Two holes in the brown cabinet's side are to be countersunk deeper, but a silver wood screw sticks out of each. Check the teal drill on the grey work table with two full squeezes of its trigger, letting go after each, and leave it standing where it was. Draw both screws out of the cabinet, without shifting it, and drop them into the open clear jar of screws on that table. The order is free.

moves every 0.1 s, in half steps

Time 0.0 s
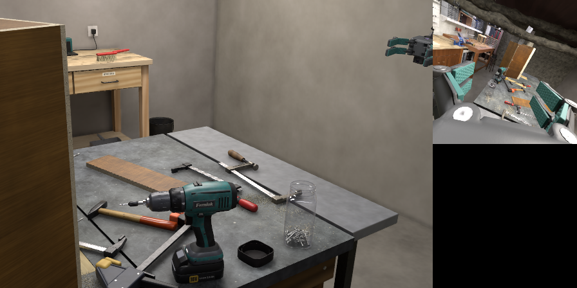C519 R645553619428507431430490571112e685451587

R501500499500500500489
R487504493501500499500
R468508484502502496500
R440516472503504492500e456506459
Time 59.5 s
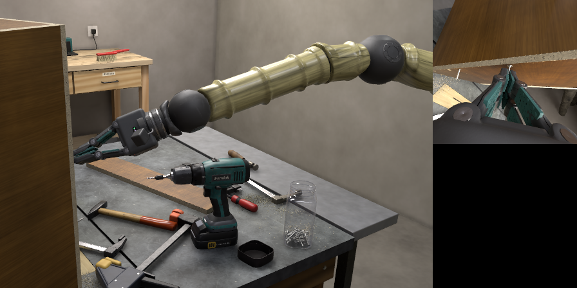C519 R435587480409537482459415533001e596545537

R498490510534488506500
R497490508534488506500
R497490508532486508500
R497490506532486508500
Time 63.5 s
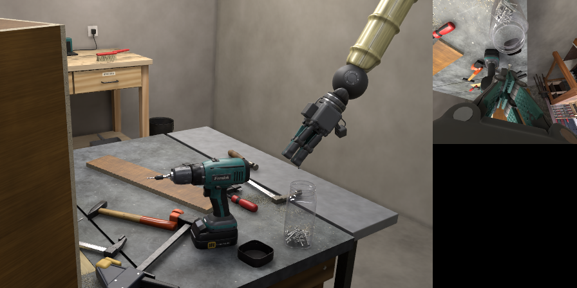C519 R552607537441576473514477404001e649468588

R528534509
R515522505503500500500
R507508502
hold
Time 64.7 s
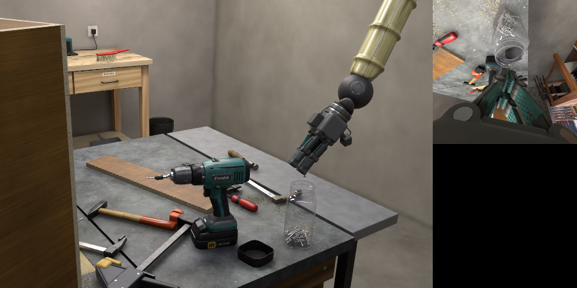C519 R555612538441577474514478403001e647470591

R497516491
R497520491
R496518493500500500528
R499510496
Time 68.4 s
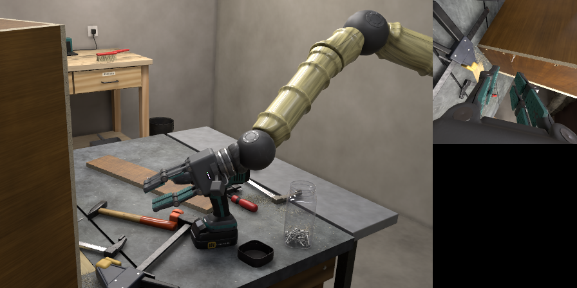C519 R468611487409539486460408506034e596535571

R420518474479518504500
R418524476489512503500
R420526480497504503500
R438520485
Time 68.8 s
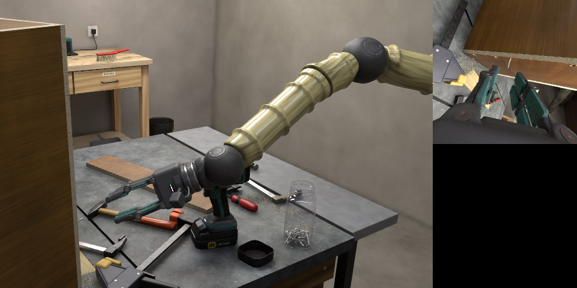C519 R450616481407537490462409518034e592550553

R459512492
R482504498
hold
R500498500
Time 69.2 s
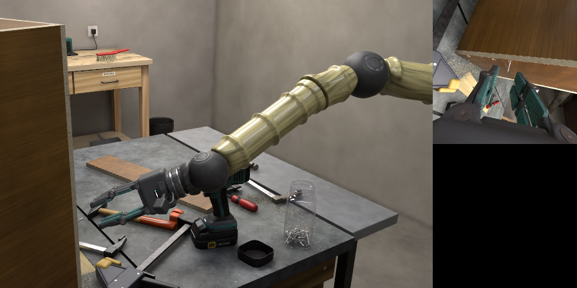C519 R444618481407536490463409518034e592556548

hold
R499500499500500500484
R487504495
R475508494
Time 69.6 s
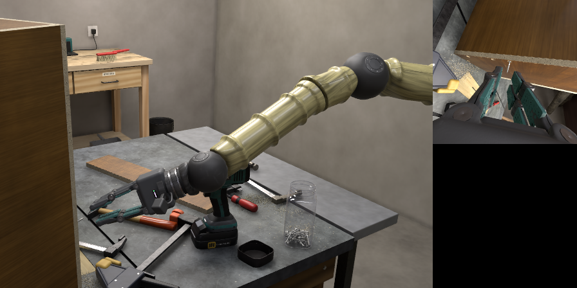C519 R443618480407536490463409518017e592558546

R465512492
R462510495
R466508494499500501500
R473506495
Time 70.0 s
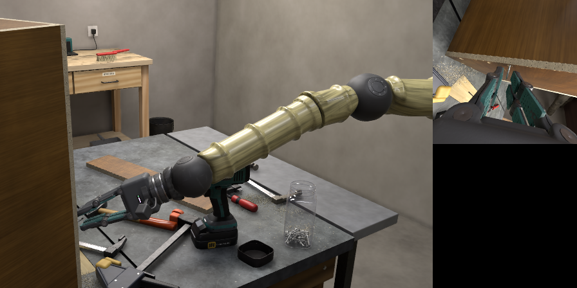C519 R435621479407536490462409518018e592570536

R485502495
hold
R500498500
R500500500501500501482
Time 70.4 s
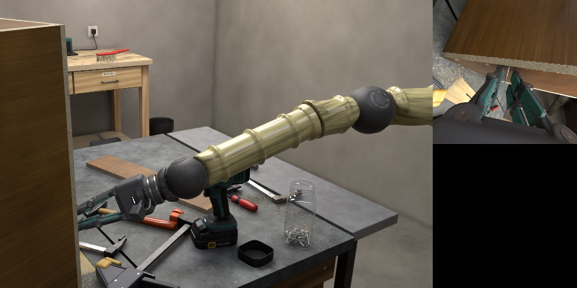C519 R433621479407536490463409519018e593575533

hold
R501498499500500500500
hold
hold
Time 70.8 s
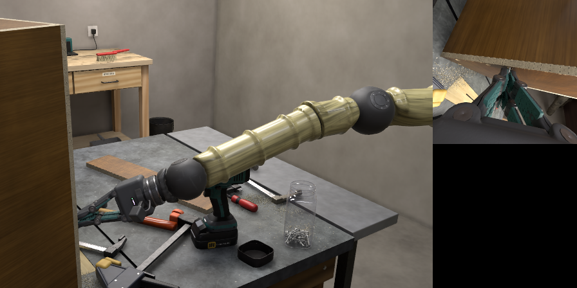C519 R433621479407536490463409518001e593575532

hold
hold
R500496500506498500500
R499494499513494502500
R499492499520492503500
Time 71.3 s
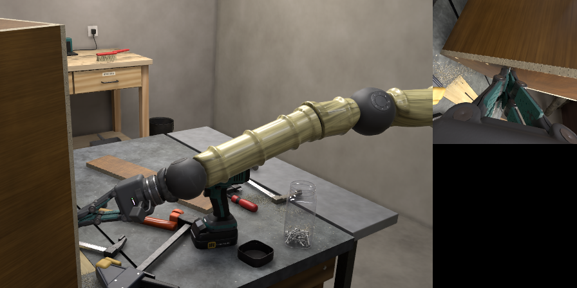C519 R433621479407536491463408513001e593575532

R497492500525488503500
R497490500530486502500
R497490500532486502500
R497490500532486502500
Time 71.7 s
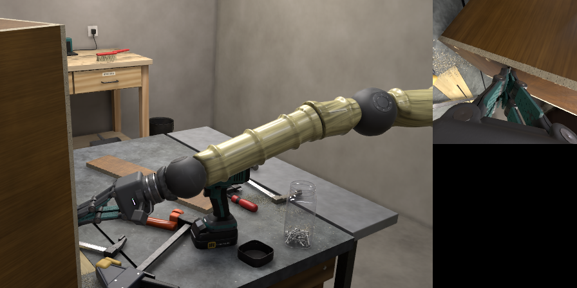C519 R432619479407535491466406493001e594575531

R497490500531486501500
R499490499528486501500
R499492499528488501500
R500492497524490499500
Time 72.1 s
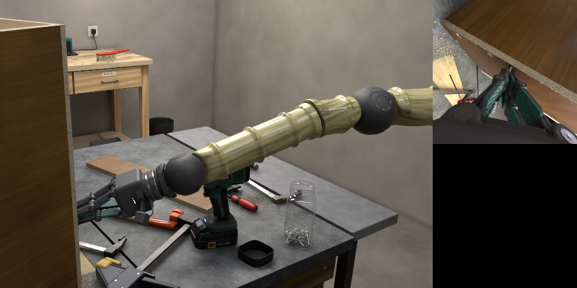C519 R432618479407535490469409474002e594575531

R499492496518494499500
R500494494516494499500
R500494494514496500500
R500494494511498500500
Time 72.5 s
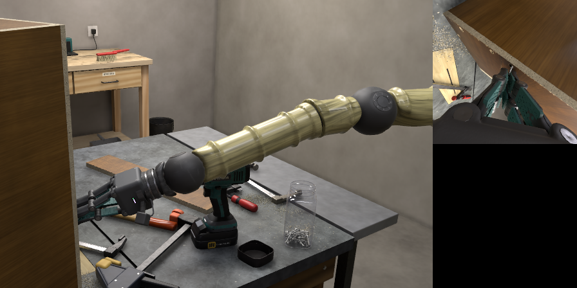C519 R431618480407535489471411465003e594575531

R500494494510498499500
R500494494511498497500
R500494494511498497500
R502494493510498499500
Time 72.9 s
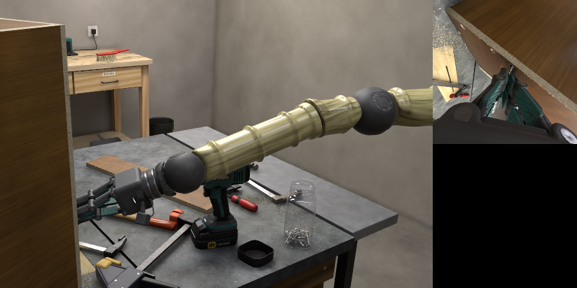C519 R431617480407535490471412462003e594575531

hold
R502496493507498499500
hold
hold
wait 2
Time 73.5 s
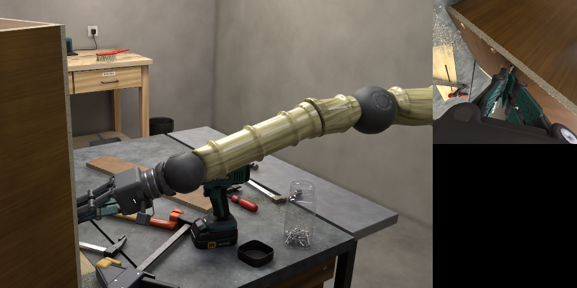C519 R431617480407534489472412460003e594574531

R502494493507500499500
hold
hold
R502494493507498499500
hold
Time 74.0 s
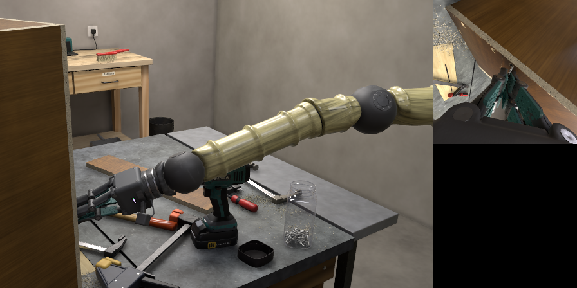C519 R431617480407534489472413459003e594574531

hold
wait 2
R502494493507500499500
hold
hold
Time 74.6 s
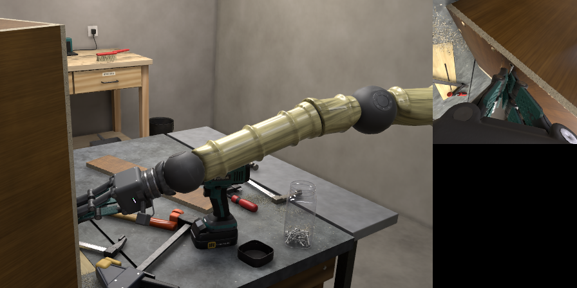C519 R431617480407534489473413458003e594574531

hold
hold
R503494494507500499500
hold
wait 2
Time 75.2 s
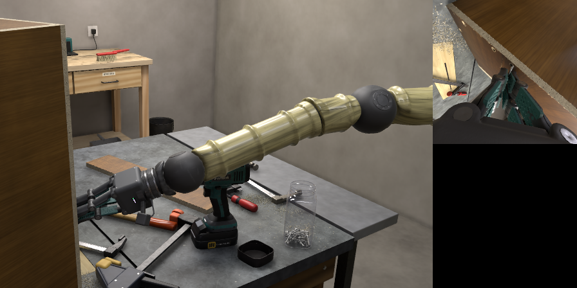C519 R431617480407534490473414458003e594574531

R503494494506498497500
hold
hold
R503494494507500499500
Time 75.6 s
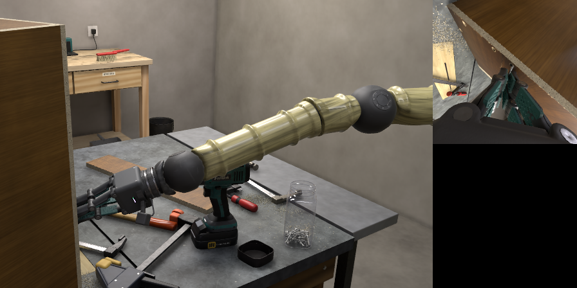C519 R431617480407535489473414457003e594574531

hold
hold
hold
R502494496
R502494496507498499500
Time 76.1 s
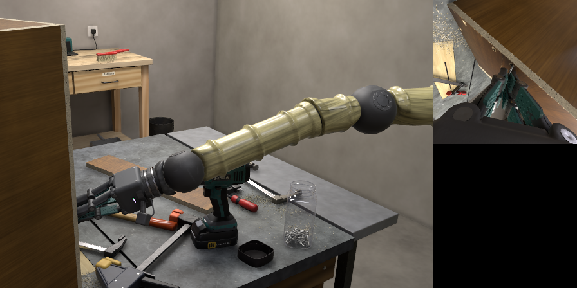C519 R431617480407535490473414457003e594574531

hold
hold
hold
hold
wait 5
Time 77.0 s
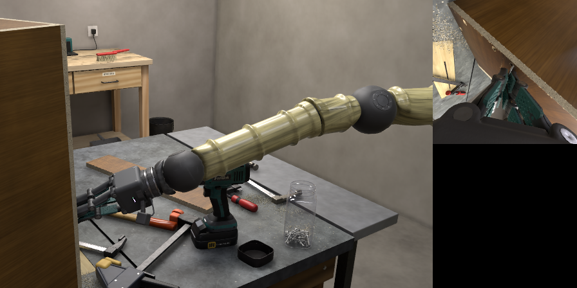C519 R431617480407535489473414456003e594574531

hold
hold
hold
hold
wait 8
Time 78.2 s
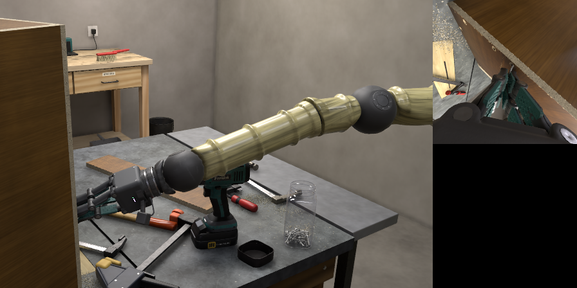C519 R431617480407535489473414456003e594574531

hold
hold
hold
hold
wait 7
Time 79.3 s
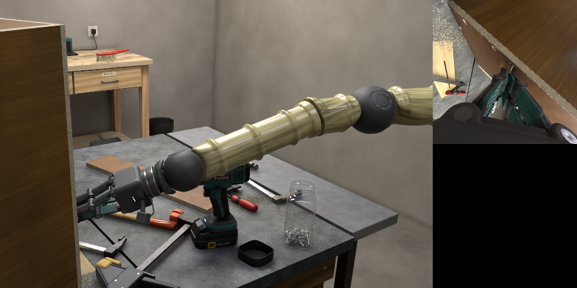C519 R431617480407535489473415456003e594574531

R503496494507500499500
hold
R502496496507500499500
hold
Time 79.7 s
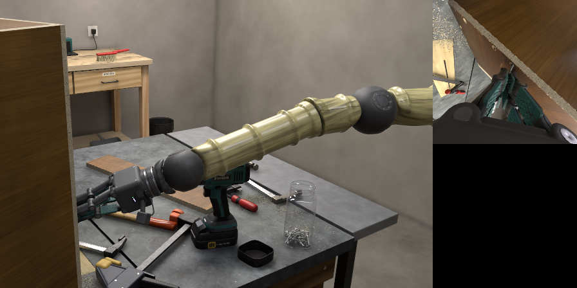C519 R431617480407535489473415454003e594574531

R502496496507498499500
hold
hold
R503496494507500499500
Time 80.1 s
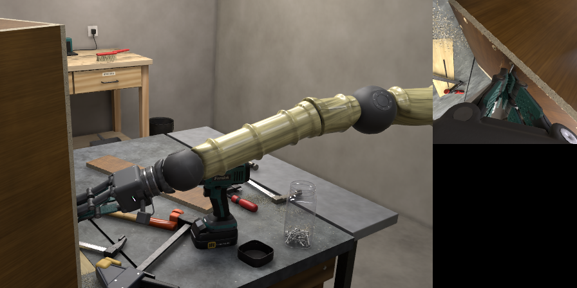C519 R431617480407535489474416453003e594574531

hold
R503496494
R502496496507500499500
hold
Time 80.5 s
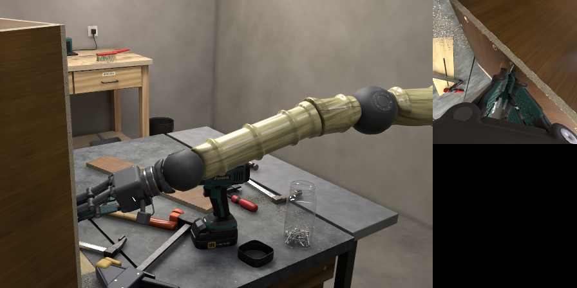C519 R431616480407535490474416452003e594574531

hold
R502496496507498499500
hold
hold
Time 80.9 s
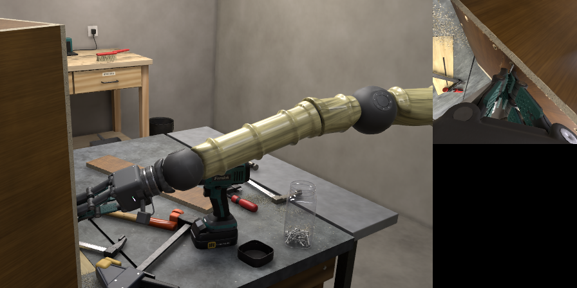C519 R431616480407535489474417451003e594574531

R503496494507500499500
hold
R503496494
hold
R502496496507498499500
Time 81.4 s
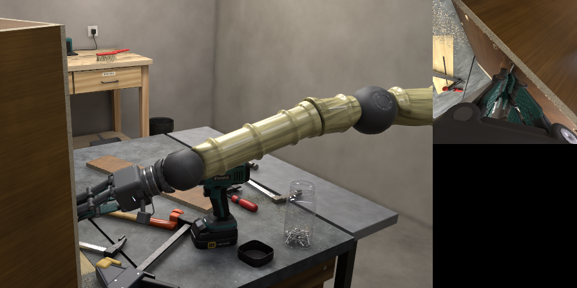C519 R431616480407535490474417450003e594574531

hold
hold
R503496494507500499500
hold
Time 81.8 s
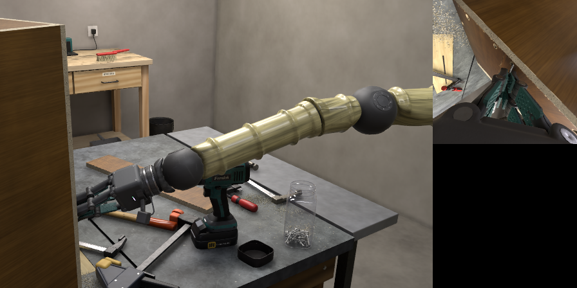C519 R431616480407535489475418448003e594574530

hold
R502496496507498499500
hold
hold
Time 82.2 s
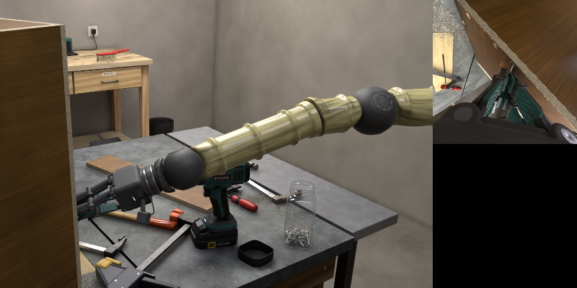C519 R431616480407535490475419447003e594574530

hold
R502496496507498499500
R503496494510498499500
R503496494508498500500
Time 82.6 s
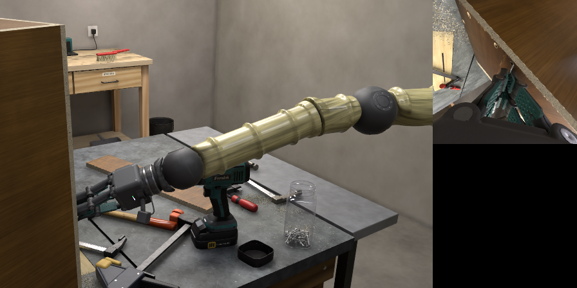C519 R431616480407535489476420445002e594574530

R503496494508498500500
R502496496510498499500
R502496496510498499500
R502496496510498499500
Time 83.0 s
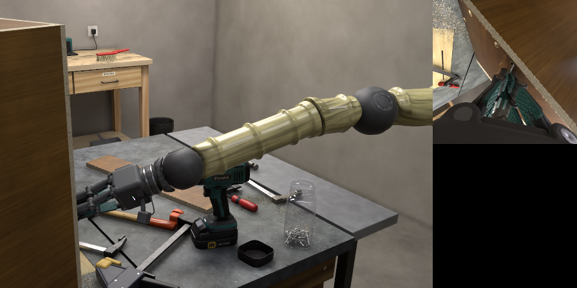C519 R431615480407535490477421443002e594574530

R502496496510498499500
R502496496510498499500
R502496496510496499500
R502496496510496499500
